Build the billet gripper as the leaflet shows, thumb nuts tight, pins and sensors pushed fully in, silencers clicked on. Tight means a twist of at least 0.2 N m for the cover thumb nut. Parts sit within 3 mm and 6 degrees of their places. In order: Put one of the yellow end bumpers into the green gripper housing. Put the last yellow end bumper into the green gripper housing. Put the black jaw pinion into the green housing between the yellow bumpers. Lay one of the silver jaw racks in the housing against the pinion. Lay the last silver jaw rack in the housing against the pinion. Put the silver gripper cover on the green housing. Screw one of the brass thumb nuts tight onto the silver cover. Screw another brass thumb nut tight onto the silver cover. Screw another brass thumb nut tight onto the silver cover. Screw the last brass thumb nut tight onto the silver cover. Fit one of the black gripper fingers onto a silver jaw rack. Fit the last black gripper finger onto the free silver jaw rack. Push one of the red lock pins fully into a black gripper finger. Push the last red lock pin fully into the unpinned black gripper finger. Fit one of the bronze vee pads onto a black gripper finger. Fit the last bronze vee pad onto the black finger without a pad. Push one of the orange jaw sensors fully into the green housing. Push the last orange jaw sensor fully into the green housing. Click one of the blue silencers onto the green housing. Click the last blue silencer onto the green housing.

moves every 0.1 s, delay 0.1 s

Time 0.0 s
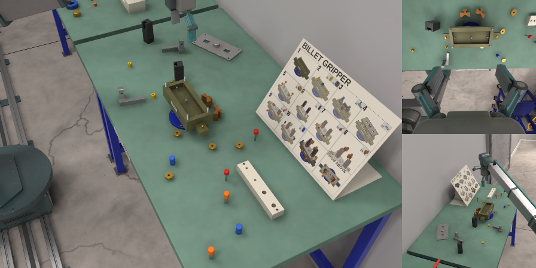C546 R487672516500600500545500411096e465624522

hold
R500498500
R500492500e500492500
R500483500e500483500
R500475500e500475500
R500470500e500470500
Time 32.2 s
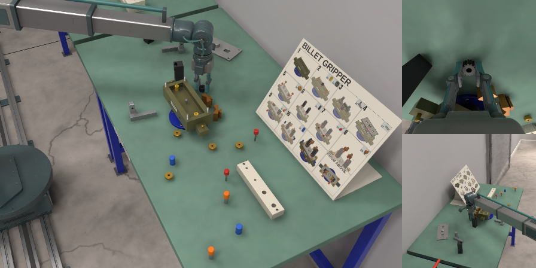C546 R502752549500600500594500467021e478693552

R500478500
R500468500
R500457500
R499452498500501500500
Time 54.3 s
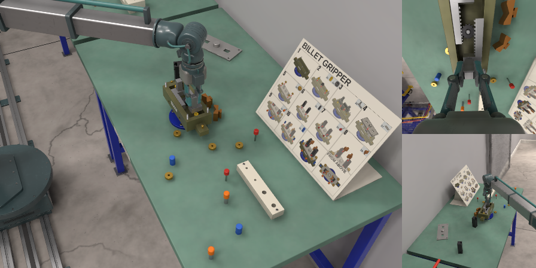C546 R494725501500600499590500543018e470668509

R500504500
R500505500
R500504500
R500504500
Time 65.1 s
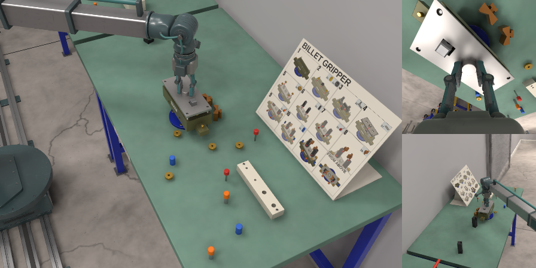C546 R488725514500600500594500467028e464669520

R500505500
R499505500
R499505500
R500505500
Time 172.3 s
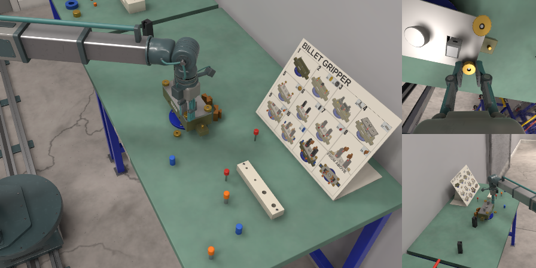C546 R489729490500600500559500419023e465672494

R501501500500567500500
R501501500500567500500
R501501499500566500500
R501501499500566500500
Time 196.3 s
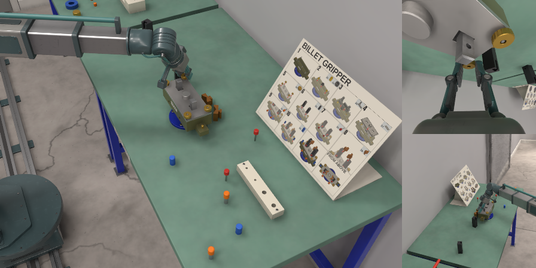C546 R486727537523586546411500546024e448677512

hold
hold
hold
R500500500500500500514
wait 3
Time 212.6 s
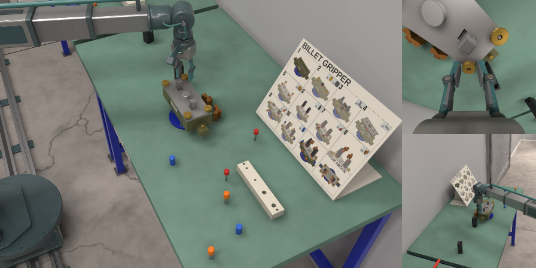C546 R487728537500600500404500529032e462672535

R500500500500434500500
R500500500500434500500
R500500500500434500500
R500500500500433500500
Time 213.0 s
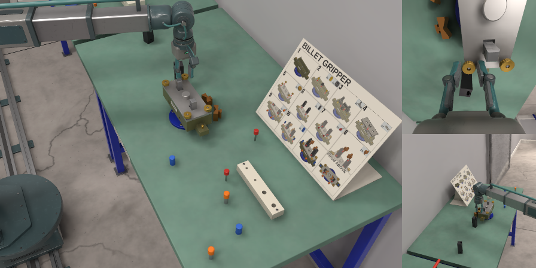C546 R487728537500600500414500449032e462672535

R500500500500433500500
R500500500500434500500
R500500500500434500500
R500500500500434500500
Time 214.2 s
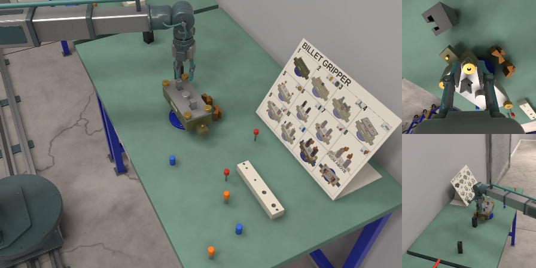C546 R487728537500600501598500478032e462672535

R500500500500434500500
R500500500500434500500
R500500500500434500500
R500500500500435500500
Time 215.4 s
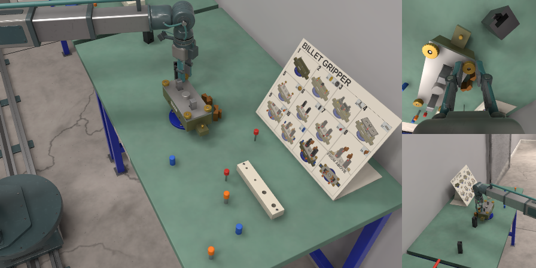C546 R487728538500600500557500582024e462672535

R500500500500567500500
R500500500500566500500
R500500500500566500500
R500500500500566500500
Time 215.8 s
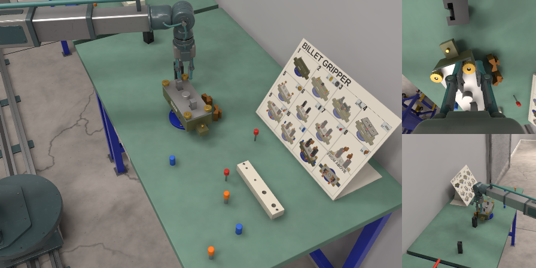C546 R487728538500600500599500513024e462672535

R500500500500567500500
R500500500500567500500
R500500500500566500500
R500500500500566500500
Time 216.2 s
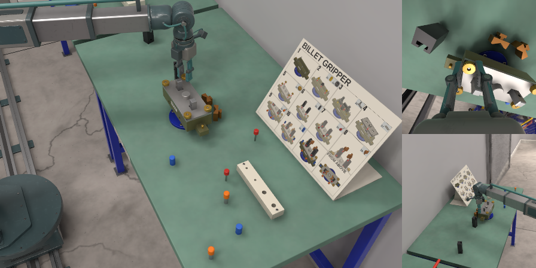C546 R487728538500600500569500428024e462672535

R500500500500566500500
R500500500500567500500
R500500500500566500500
R500500500500566500500
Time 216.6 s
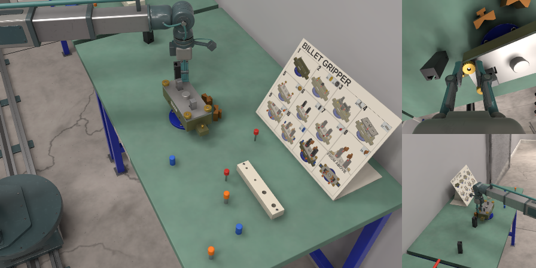C546 R487728537500600500494500400024e462672535

R500501500500566500500
R500501500500567500500
R500501500500567500500
R500501500500566500500
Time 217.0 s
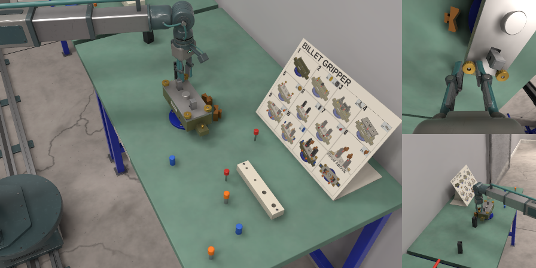C546 R487729537500600500422500437024e462672536

R500501500501566500500
R500501500501566500500
R500501500500567500500
R500501500500567500500
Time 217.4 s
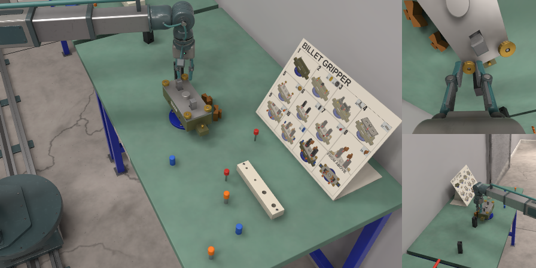C546 R487729537500600500401500515024e462672535

R500501500500566500500
R500501500500564500500
R500501500500555500500
R500501500500542500500
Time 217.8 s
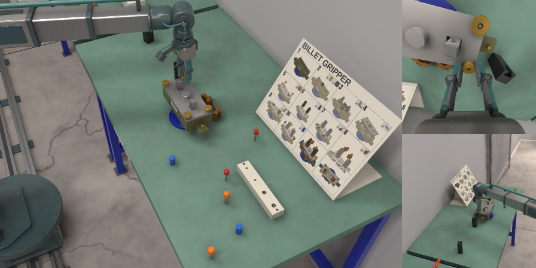C546 R487729537500600500435500576024e462672535

R500501500500525500500
hold
hold
hold
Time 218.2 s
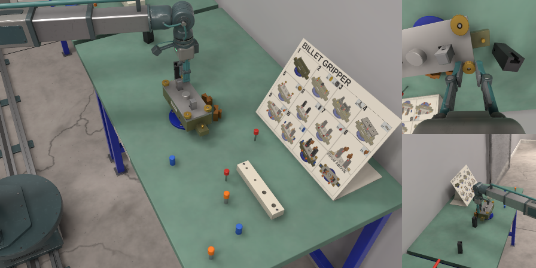C546 R487729537500600500470500595024e462672535

hold
R500501500500488500510
R500501500500475500507
R500501500500457500500
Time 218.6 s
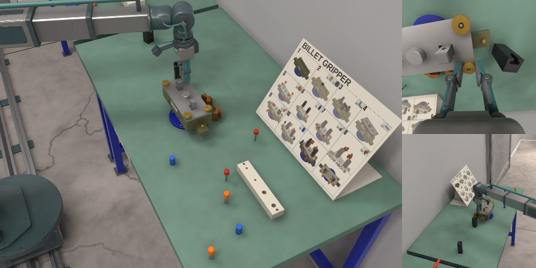C546 R487729537500600500463500593025e462672535

R500500500500444500500
R500499500500437500500
R500499500500434500500
R500500500500434500500
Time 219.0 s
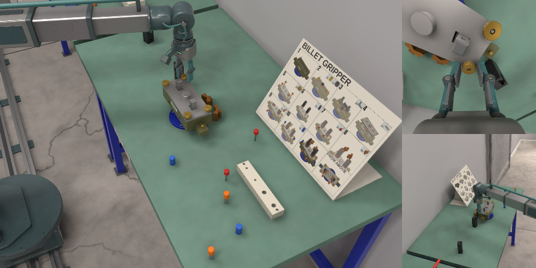C546 R487729537500600500412500548031e462672535

R500500500500434500500
R500500500500434500500
R500500500500434500500
R500500500500434500500
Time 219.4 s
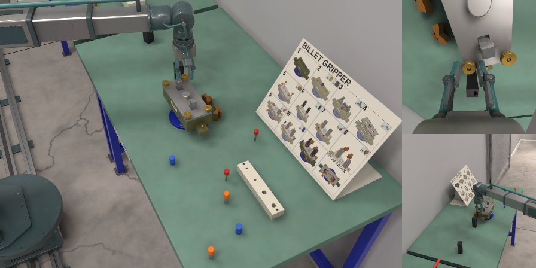C546 R487729537500600500405500468031e462672535

R500500500500434500500
R500500500500433500500
R500500500500433500500
R500500500500434500500
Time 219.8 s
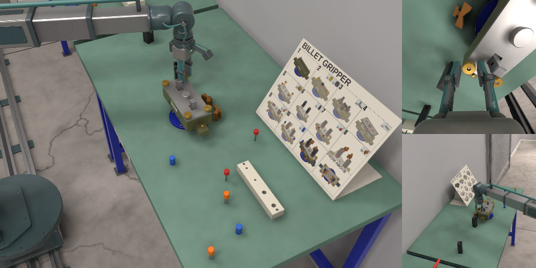C546 R487729537500600500460500408031e462672535

R500500500500434500500
R500500500500434500500
R500500500500434500500
R500500500500434500500
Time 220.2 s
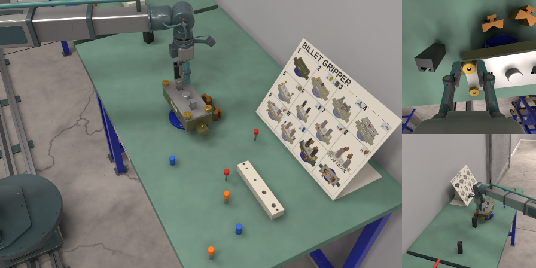C546 R487729537500600500540500408031e462672535

R500500500500433500500
R500500500500433500500
R500500500500434499500
R500500500500434499500
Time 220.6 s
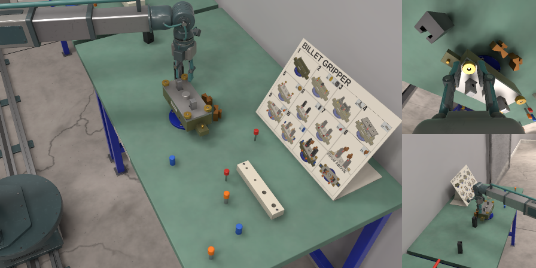C546 R487729537500600500595500468031e462672535

R500500500500434500500
R500500500500434500500
R500500500500434500500
R500500500500434500500
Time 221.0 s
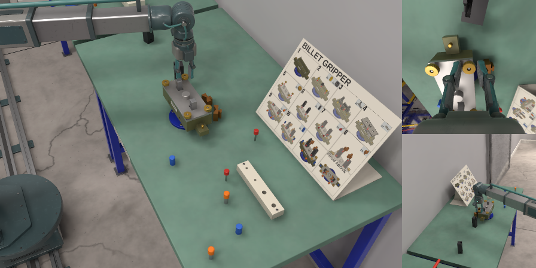C546 R487729537500600500588500548031e462672535

R500500500500435500500
R500500500500445500500
R500500500500460499483
R500500500500487499500
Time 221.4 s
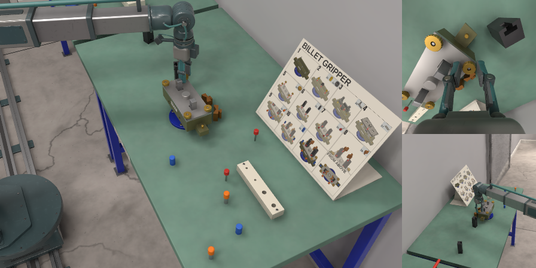C546 R487729537500600500537500593031e462672535

R500500500500513500500
R500500500500538500500
R500500500500555500500
R500500500500563500500
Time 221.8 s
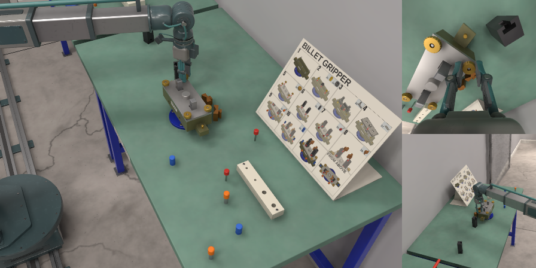C546 R487729538500600500549500587024e462672535

R500500500500566500500
R500500500500566500500
R500500500500566500500
R500500500500566500500
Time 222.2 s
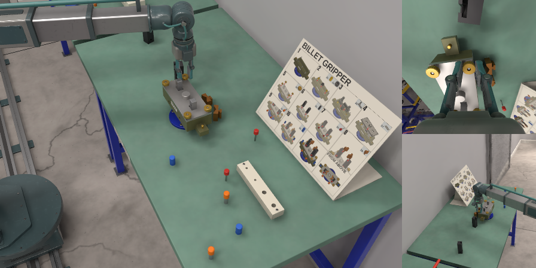C546 R487729538500600500597500524024e462672535

R500500500500567500500
R500500500500567500500
R500500500500566500500
R500500500500566500500
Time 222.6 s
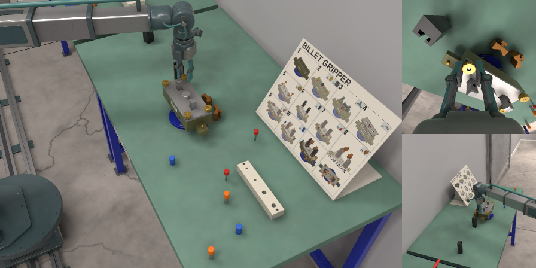C546 R487729538500600500588500453024e462672536

R500500500500566500500
R499500500500567500500
R499500500500567500500
R499500500500566500500
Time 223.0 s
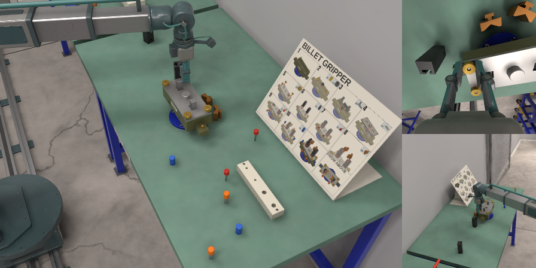C546 R487729538500600500515500401024e462672536

R499500500500566500500
R499500500500566500500
R499500500500566500500
R499500500500566500500
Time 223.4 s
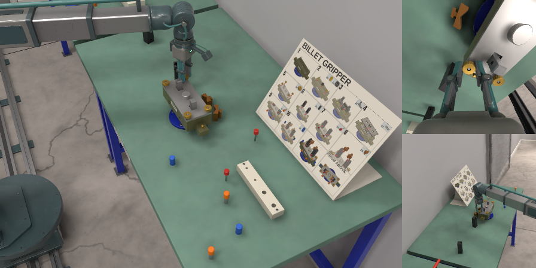C546 R487729537500600500437500422024e462672536

R499500500500567500500
R499501500500567500500
R500501500500566500500
R500501500500566500500
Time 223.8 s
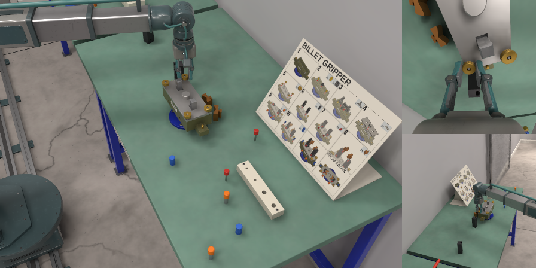C546 R487729537500600500400500494024e462672535

R500501500500566500500
R500501500500567500500
R500501500500565500500
R500501500500555500500
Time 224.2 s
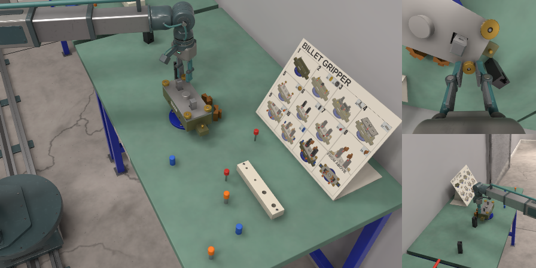C546 R487729537500600500421500562024e462672535

R500501500500542500500
R500500500500525500500
hold
hold
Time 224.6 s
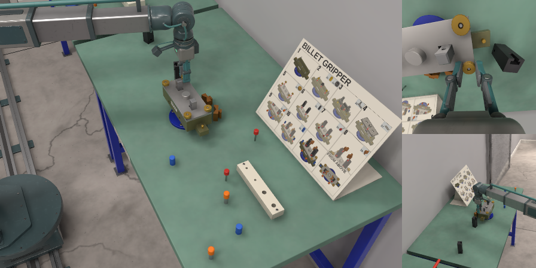C546 R487729537500600500469500595024e462672535

hold
hold
R500500500500488500510
R500500500500475500507
R500500500500457500500
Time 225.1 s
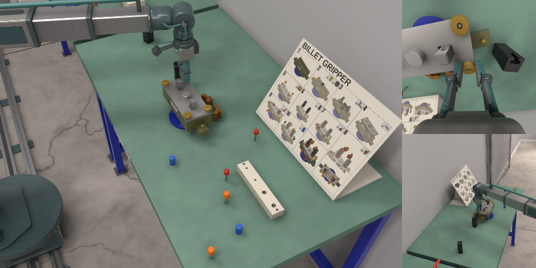C546 R487729537500600500466500594024e462672535

R500500500500444500500
R500500500500436500500
R500500500500434500500
R500500500500433500500
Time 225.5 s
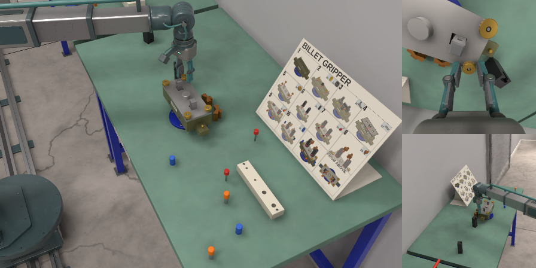C546 R487729537500600500417500556031e462672535

R500500500500433500500
R500500500500433500500
R500500500500433500500
R500500500500433500500
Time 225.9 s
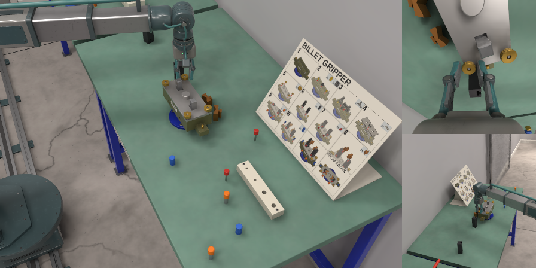C546 R487729537500600500403500476031e462672535

R500500500500433500500
R500500500500433500500
R500500500500433500500
R500500500500433500500
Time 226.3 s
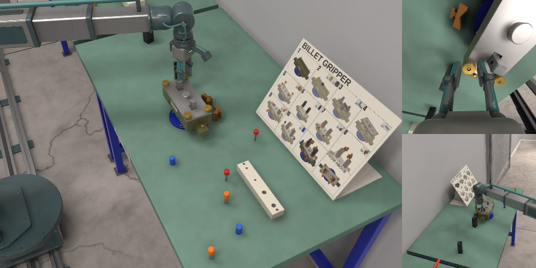C546 R487729537500600500453500412031e462672535

R500500500500433500500
R500500500500433500500
R500500500500433500500
R500500500500433500500
